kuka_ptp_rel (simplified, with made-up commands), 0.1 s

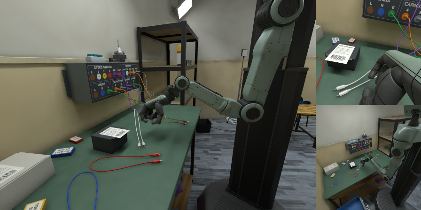R joints 56 2 118 4 -76 33, 424 -402 881, 42 8 -90, 19 -98 0, 13, tips 22 34 129, 23 80 131, 8 52 90, -13 48 79. Torso joints 636. Base. Camera 868 90 1173, -69 -67 -28, -69 73 -3

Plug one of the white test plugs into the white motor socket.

PTP_REL {A1 -0.22, A2 -0.94, A3 -1.18, A4 1.42, A5 1.92, A6 -1.82}
GRIP(13.1)
